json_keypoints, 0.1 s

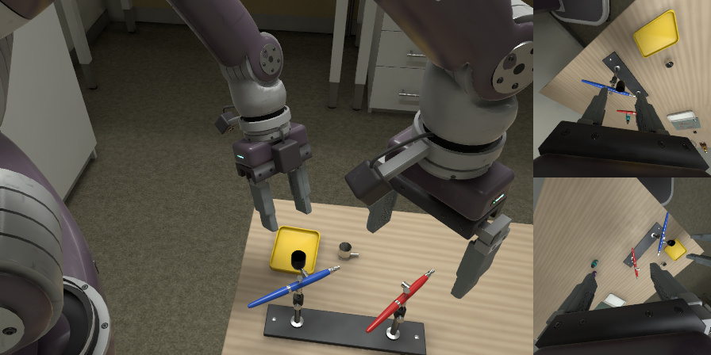R 395 -331 1136, 0 0 -100, 0 100 0, 94. L 416 -113 992, -6 -39 -92, 100 -8 -3, 50. Camera 78 -477 1534, 46 56 -69, 76 -64 -1
{"right": {"points": [395.6, -331.4, 1256.5, 395.4, -388.2, 1136.4, 395.4, -274.2, 1136.5]}, "left": {"points": [423.1, -65.9, 1102.1, 450.7, -115.5, 990.8, 381.2, -109.8, 992.9]}}

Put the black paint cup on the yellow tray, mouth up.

{"right": {"points": [395.6, -331.1, 1256.4, 395.4, -388.0, 1136.4, 395.4, -274.0, 1136.5]}, "left": {"points": [426.0, -77.9, 1085.6, 449.1, -134.8, 976.8, 381.1, -119.5, 976.7]}}
